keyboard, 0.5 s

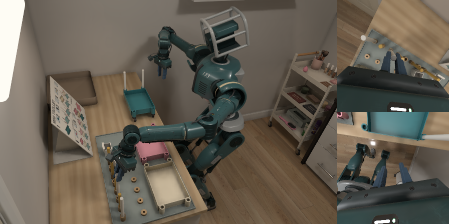R 13 826 1428, -1 100 0, -66 0 75, 34. L -148 873 679, -26 94 -20, -62 -1 79, 13. Base. Camera 1049, 4 61 79, 100 -7 0

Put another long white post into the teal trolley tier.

L> d33 r41 w58 e7 x13
